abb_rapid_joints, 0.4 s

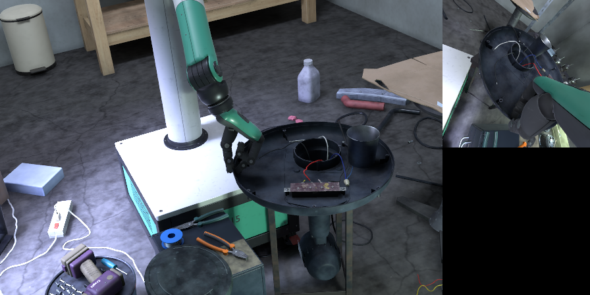R joints 13 -3 54 30 -40 -102, 396 -21 476, 5 -32 -95, 44 86 -27, 0, tips 23 40 154, 27 62 153, 9 56 79. Camera 1606 -486 1303, -81 29 -51, 39 91 -11
MoveAbsJ [13.0,-3.4,54.2,30.0,-40.0,-102.1], vmax, fine, tool0;
g_MoveTo 0.0;
Set_thumb [23.4,40.1,153.9];
Set_index [27.0,62.3,153.3];
Set_middle [8.7,55.6,78.6];

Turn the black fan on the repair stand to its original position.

MoveAbsJ [12.0,-2.3,52.7,29.3,-39.2,-101.6], vmax, fine, tool0;
Set_thumb [24.5,72.5,142.4];
Set_index [29.3,40.7,142.6];
Set_middle [8.7,54.8,79.1];
